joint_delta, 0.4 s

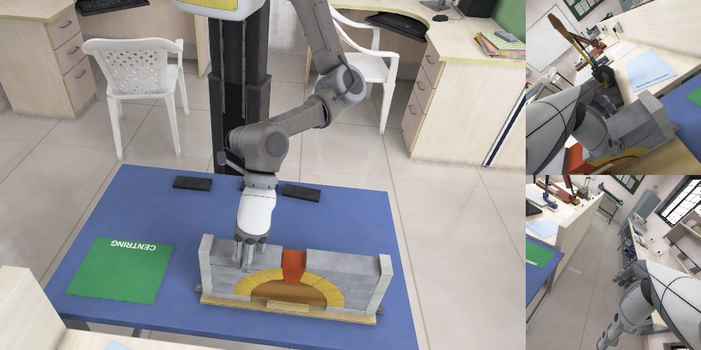R joints 44 106 -33 122 -93 60 -140, 489 -376 495, 0 0 -100, 100 0 0, 104, tips 9 -10 133, 25 112 135, 7 113 135, -11 113 131. L joints 25 41 -27 88 21 -66 49, 702 407 162, 2 -2 -100, -96 -30 -1, 42, tips 14 -21 134, 26 -79 136, 7 -79 135, -11 -46 60. Torso joints 906. Base. Camera 1141 606 799, -70 -27 -66, -39 92 4

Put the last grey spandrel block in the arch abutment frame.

R500500500500500500500500 L500500500499500501500502t500501500i500499500m500499500r500501501 B500500500
